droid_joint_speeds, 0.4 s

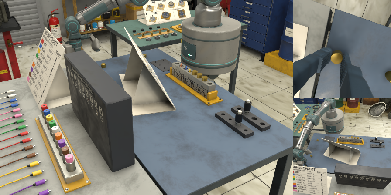R joints 13 81 34 0 65 -103, 777 -165 20, -1 0 -100, -100 -1 1, 25. Torso joints 305. Base. Camera 1175 1394 726, -40 -77 -50, -88 47 -2

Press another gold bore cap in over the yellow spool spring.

[0.00, -0.02, 0.02, 0.00, 0.00, 0.00, 0.99, 0.000, 0.000, 0.000, 0.000]
